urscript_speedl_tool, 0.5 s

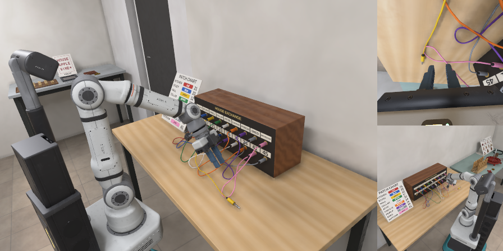R 59 569 835, 43 84 -33, 61 0 79, 24. Base. Camera 682, -5 43 90, 99 11 0

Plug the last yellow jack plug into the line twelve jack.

speedl(in_tool([-0.069, -0.097, 0.127, 0.33, -0.05, 0.49]), a=5)
rq_move(201)
set_base([0.000, 0.000, 0.000])
